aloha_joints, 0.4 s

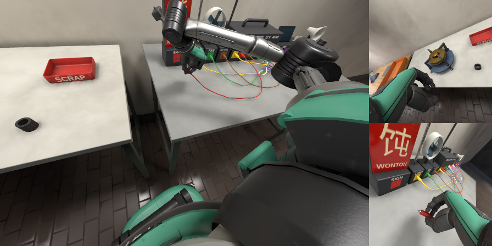R joints 94 63 -79 112 -129 115 -55, 517 -349 80, 12 -3 -99, 11 -99 5, 7, tips 14 36 124, 23 59 125, 6 57 124, -10 43 56, -22 42 51. L joints 91 94 -33 122 89 -100 41, 396 392 299, 0 -1 -100, -96 -27 0, 19, tips 15 -29 124, 24 -63 125, 6 -64 125, -10 -40 66, -21 -39 59. Torso joints 171. Base. Head -34 46. Camera 157 -46 381, 40 -39 -83, -55 -83 12
[1.584, 1.644, -0.575, 2.122, 1.560, -1.754, 0.718, 0.20, 0.015, -0.029, 0.124, 0.024, -0.063, 0.125, 0.006, -0.064, 0.125, -0.010, -0.040, 0.066, -0.021, -0.039, 0.059, 1.636, 1.099, -1.377, 1.962, -2.245, 2.006, -0.959, 0.07, 0.014, 0.036, 0.124, 0.023, 0.059, 0.125, 0.006, 0.057, 0.124, -0.010, 0.043, 0.056, -0.022, 0.042, 0.051, 0.171, 0.000, 0.000, 0.000, -0.601, 0.801]

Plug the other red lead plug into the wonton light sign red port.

[1.582, 1.645, -0.573, 2.122, 1.561, -1.753, 0.719, 0.20, 0.015, -0.029, 0.124, 0.024, -0.063, 0.125, 0.006, -0.064, 0.125, -0.010, -0.040, 0.066, -0.021, -0.040, 0.059, 1.930, 0.900, -1.782, 1.654, -1.940, 2.013, -0.546, 0.00, 0.016, 0.052, 0.118, 0.022, 0.051, 0.122, 0.005, 0.051, 0.122, -0.011, 0.043, 0.055, -0.022, 0.042, 0.051, 0.171, 0.000, 0.000, 0.000, -0.600, 0.801]
